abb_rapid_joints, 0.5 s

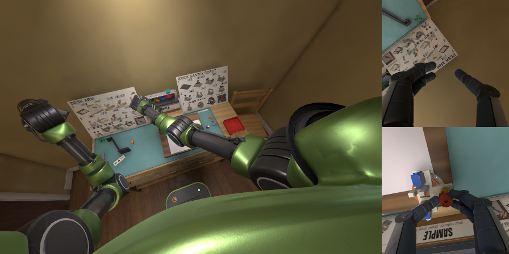R joints -30 48 35 -32 -107 -55, 626 34 115, 0 1 -100, 13 99 1, 17, tips 0 -19 144, 12 15 146, -12 17 146. L joints 18 20 123 -24 -68 -142, 634 445 422, 63 21 -75, 40 74 54, 36, tips 0 27 145, 12 -26 146, -12 -26 146. Torso joints 762. Base. Camera 97 -20 891, 47 -17 -87, -33 -94 0
T_ROB_R: MoveAbsJ [-30.2,47.7,35.3,-31.9,-106.7,-55.3], vmax, fine, tool0;
T_ROB_R: g_MoveTo 17.3;
T_ROB_R: Set_thumb [0.0,-18.8,144.2];
T_ROB_R: Set_index [11.5,14.6,145.6];
T_ROB_R: Set_middle [-11.5,16.6,145.6];
T_ROB_L: MoveAbsJ [17.9,19.7,122.7,-24.1,-68.3,-142.0], vmax, fine, tool0;
T_ROB_L: g_MoveTo 36.2;
T_ROB_L: Set_thumb [0.0,27.2,145.4];
T_ROB_L: Set_index [11.5,-25.9,146.3];
T_ROB_L: Set_middle [-11.5,-26.3,146.5];
Set_torso [762.0];
Set_base [0.0,0.0,0.0];

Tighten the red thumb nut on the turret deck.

T_ROB_R: MoveAbsJ [-31.6,35.6,57.7,-40.0,-92.0,-92.7], vmax, fine, tool0;
T_ROB_R: g_MoveTo 23.5;
T_ROB_R: Set_thumb [0.0,-22.1,144.2];
T_ROB_R: Set_index [11.5,17.5,145.8];
T_ROB_R: Set_middle [-11.5,19.7,145.8];
T_ROB_L: MoveAbsJ [17.9,19.7,122.9,-24.0,-68.4,-142.0], vmax, fine, tool0;
T_ROB_L: g_MoveTo 36.3;
T_ROB_L: Set_thumb [0.0,26.4,145.3];
T_ROB_L: Set_index [11.5,-26.3,146.2];
T_ROB_L: Set_middle [-11.5,-26.4,146.4];
